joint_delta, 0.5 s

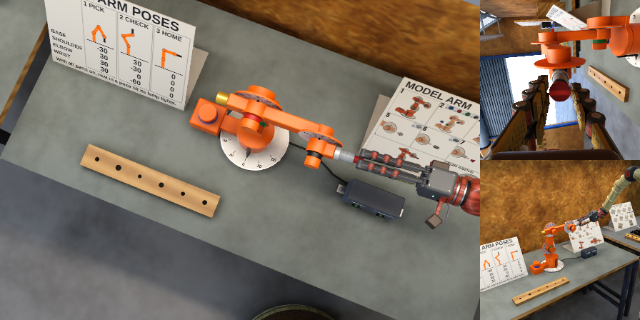R joints 6 47 26 75 78 85 -57, 668 211 336, -4 98 -18, -1 -18 -98, 31. Torso joints 410. Base. Camera 399 402 1417, 16 6 -99, 37 -93 0

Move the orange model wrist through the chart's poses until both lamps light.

R521437512557497467514533 B500500500
